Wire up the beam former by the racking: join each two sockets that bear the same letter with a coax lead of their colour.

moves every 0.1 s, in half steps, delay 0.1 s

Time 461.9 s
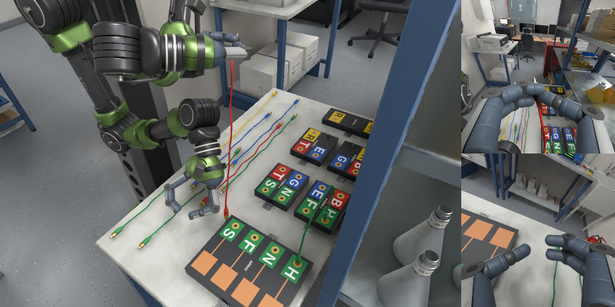C543 R462644356451559436413462531020t500481629i512518631m488518631e407643435 L498567403558527577579501439000t500508629i512500628m488488631e455593447

L555538573497506518500
L565546587497506518500
L573552598497506518500
R501498504 L577556603497506516500
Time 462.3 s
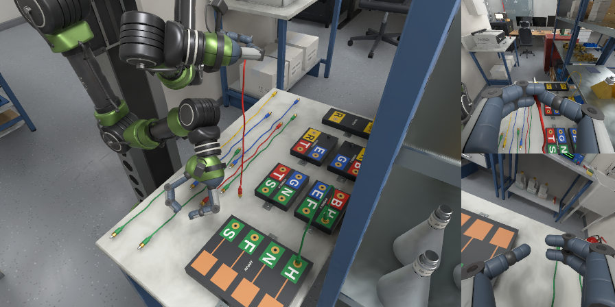C543 R462644356451559436413462531020t500481629i512518631m488518631e407643435 L506573413558533574577508437000t500508629i512500628m488488631e460604453

R510500516502502499500 L578558606497506516500
R522500530504502495500 L580562608499506516500t500495498
R537500549509504492500 L580562608499506518500
R551502564509504490500 L580564606499506518500
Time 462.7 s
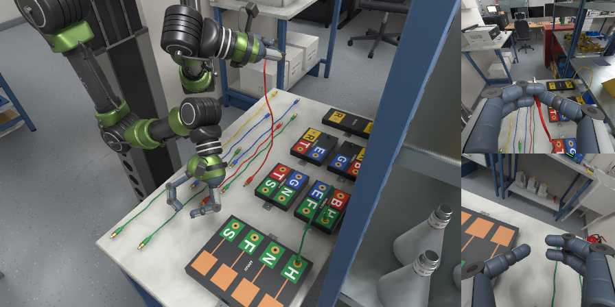C543 R463644358451560437413462531020t500481629i512518631m488518631e408643435 L519583430557540572573514434000t500508629i512500628m488488631e467617465

R563504580512504489500 L580566606497506518500
R574506592512504489500 L579568604497506518500
R580508600514504490500 L579568604497508518500
R583510605514504490500 L577568603497508518500
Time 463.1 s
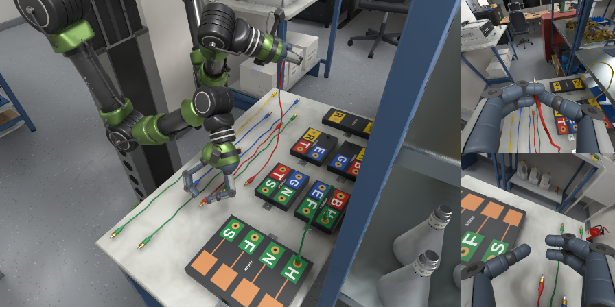C543 R473645369454566441411466531020t500481629i512518631m488518631e412643436 L532594447555547569569520431000t500507629i512500628m488488631e474627478

R583512605514504490500 L577570603497506516500
R583514605512504489500 L576572601497506516500
R582516602512504489500 L574576600497506516500
R580518602512504489500 L573578598497506518500
